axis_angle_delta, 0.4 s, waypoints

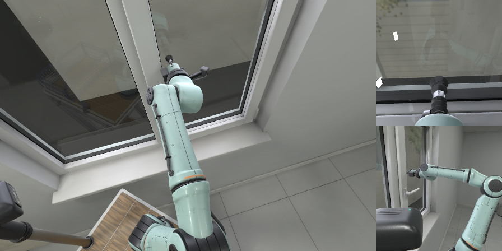R 742 93 1550, 69 72 -2, 14 -16 -98, 0. Camera 282 -258 1987, 47 30 -83, 48 -88 -5

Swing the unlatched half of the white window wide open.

position: -3.8 -4.0 0.0; rotation: -0.03 0.04 1.00 5.7
